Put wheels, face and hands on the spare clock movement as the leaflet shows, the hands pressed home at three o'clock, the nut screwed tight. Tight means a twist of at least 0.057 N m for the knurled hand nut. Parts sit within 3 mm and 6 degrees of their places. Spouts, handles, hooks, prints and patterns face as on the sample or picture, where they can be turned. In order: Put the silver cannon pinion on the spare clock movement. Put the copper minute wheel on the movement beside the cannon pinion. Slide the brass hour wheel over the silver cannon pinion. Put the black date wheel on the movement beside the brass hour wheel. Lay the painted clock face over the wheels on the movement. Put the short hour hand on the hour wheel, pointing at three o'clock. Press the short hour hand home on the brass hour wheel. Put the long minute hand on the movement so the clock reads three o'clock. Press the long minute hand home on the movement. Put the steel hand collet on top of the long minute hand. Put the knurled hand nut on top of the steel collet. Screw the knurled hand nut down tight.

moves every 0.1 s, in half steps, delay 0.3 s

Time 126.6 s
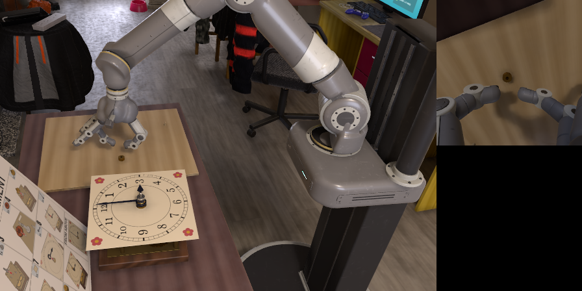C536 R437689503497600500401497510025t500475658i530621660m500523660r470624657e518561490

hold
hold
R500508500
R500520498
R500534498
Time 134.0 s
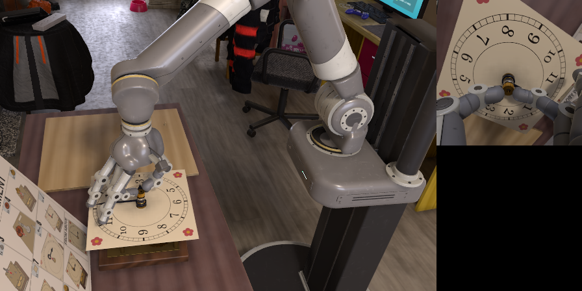C536 R465664427500600500416500445011t500481658i530606671m500515660r470605671e540544468

R500500502500592500500r500502499
R502500502500586500500m500498499
R502502500500554500500t500501500i500499500m500499500r500499500
Rt500499500m500501500
Rt500497500i500499500m500502500
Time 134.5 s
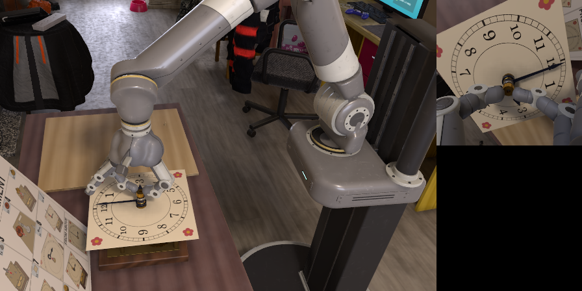C536 R465664427500600500405500530011t500481658i530609669m500515660r470609668e542544463

R500502500t500496500m500504500
Rt500496500m500504500
Ri500503498m500504500r500503498
Rt500499500i500509494r500508495
Ri500511493r500509494
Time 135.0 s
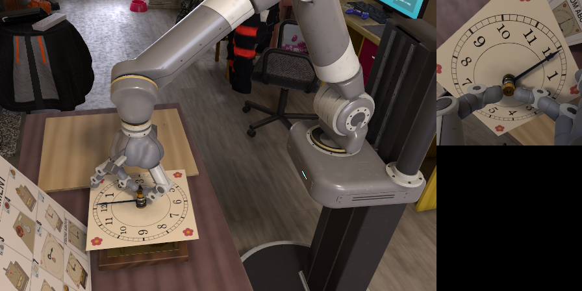C536 R465664427500600500410500545016t500478658i530608669m500518660r470607669e543544462

R500500500i500510493r500509494
R500502500i500508494r500507495
R499508496i500505495r500506496
R496516493r500506496
R496516493i500501499
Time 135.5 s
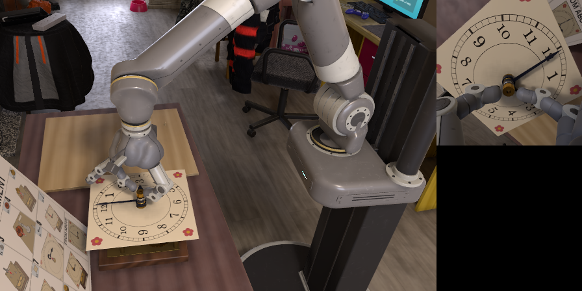C536 R465664427500600500410500544021t500477658i530620661m500521660r470618662e543544462

R496514493i500503497
R496508489i500503497r500501499
R496502482i500505496r500502498
R510500480i500503497
R523500485
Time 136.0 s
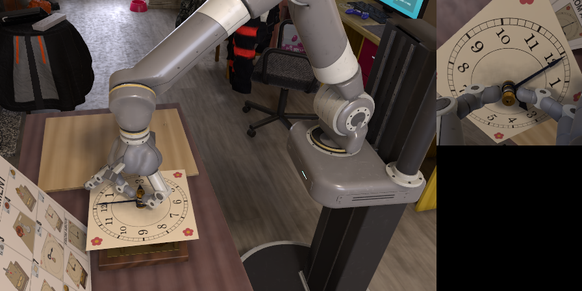C536 R465668426500600500410500544021t500477658i530620661m500521660r470623659e540545460

R514498499i500505496
R499498515i500505496r500503497
R497500525
R504500530i500503497
R514500528
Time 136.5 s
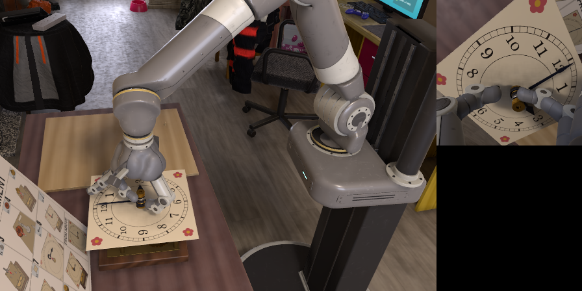C536 R467668422500600500410500544022t500477658i530621661m500522660r470623659e541545459

R519500521m500497499
R523500514m500496499
R520500508
R500500510m500495499
R475500515
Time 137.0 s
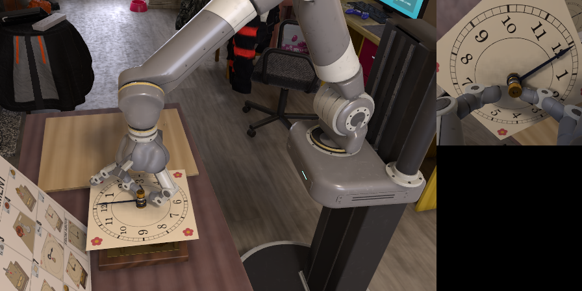C536 R469668429500600500410500544024t500477658i530625657m500524661r470622659e543543462

R464500522m500499499
R467500519m500501500
R486500501m500502500
R503500483
R505498473
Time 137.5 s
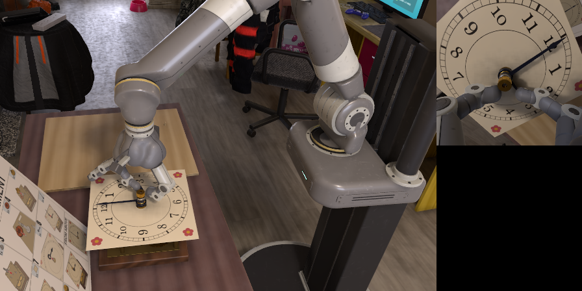C536 R465668433500600500410500544020t500477658i530625657m500519660r470622659e542544463

R495498468
R486500470
R479500476t500502499
R475500487
R478500492t500503499
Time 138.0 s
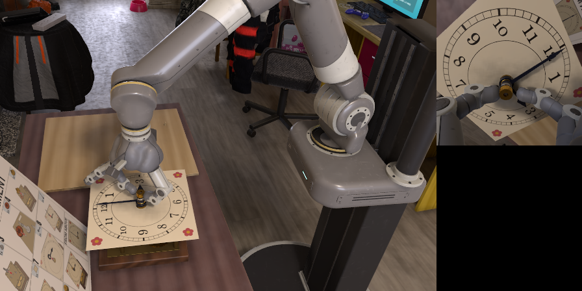C536 R464668428500600500410500544023t500475659i530625657m500521660r470622659e541545461

R498500492t500503499
R522500489t500503499
R520498490
Rt500499500
R500500500
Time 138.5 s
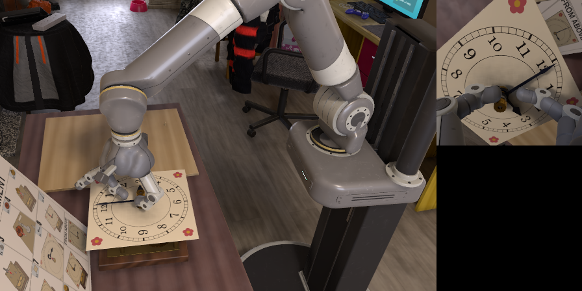C536 R461668424500600500410500544021t500477658i530625657m500521660r470622659e538547459

hold
hold
hold
R515500493
R531500490
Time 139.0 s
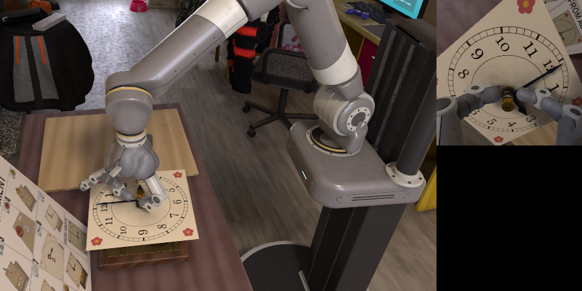C536 R463668423500600500410500544021t500477658i530625657m500521660r470622659e539546459

R520500500
R501500514
R497502525
R504500530
R514500530m500498500
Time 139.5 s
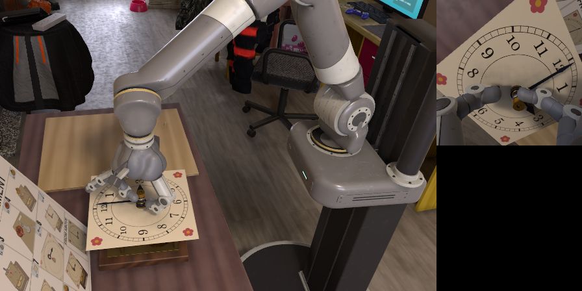C536 R467668422500600500410500544022t500477658i530625657m500522660r470622659e542545459

R519500523m500496499
R524500516m500495499
R520500510
R498500511m500495498
R475500515
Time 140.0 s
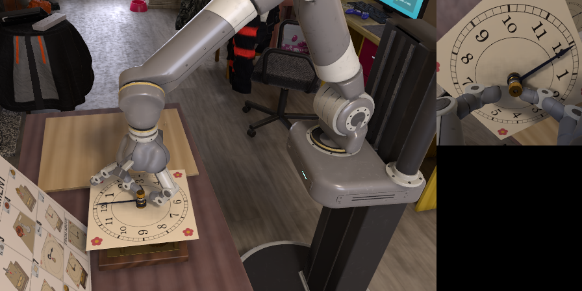C536 R469668429500600500410500544024t500476658i530625657m500524661r470622659e543543462

R463502520m500499499
R467500519m500501500
R486498503m500502501
R503500485
R505500473
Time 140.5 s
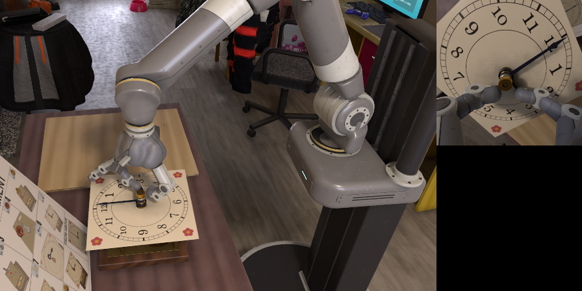C536 R465668433500600500410500544019t500476658i530625657m500519659r470622659e542544463

R495500468
R486500472t500501500
R479498478
R475500487
R478500492t500503499
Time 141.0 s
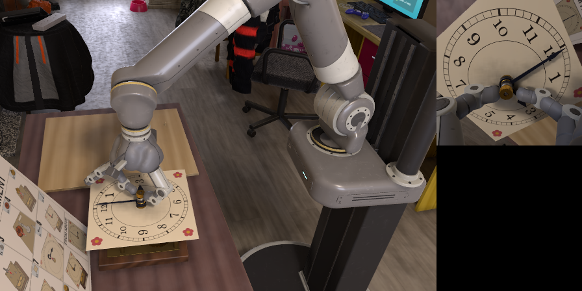C536 R465668428500600500410500544022t500475658i530625657m500521660r470622659e541545461

R498500492
R524500489t500503499
R538498484
R536500484t500499500
R518500498t500499500
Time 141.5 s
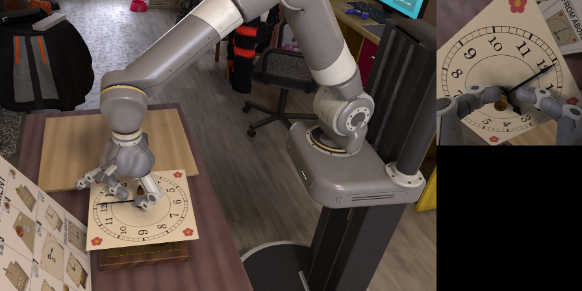C536 R462668424500600500410500544021t500477658i530625657m500521660r470622659e538547459

R499500515
R497500525
R504500530
R514500530m500498499
R519500523
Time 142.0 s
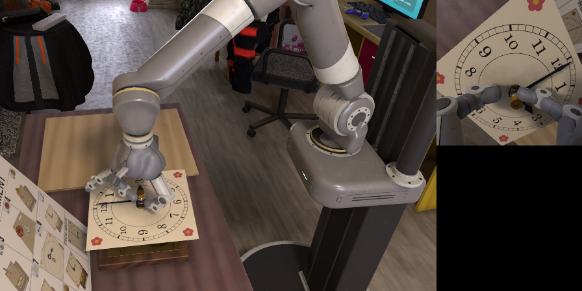C536 R466668424500600500410500544022t500477658i530625657m500522661r470622659e542545459

R524502516m500496498
R520500510m500495498
R498500511m500495498
R475500515
R463500520m500499500
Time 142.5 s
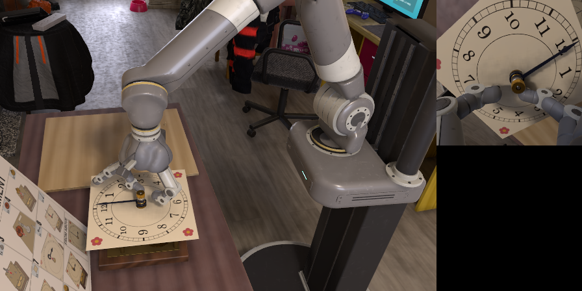C536 R471668430500600500410500544023t500477657i530625657m500523660r470622659e544543462

R467500519m500501501
R486500503m500502501
R503500483
R505498473
R496498470
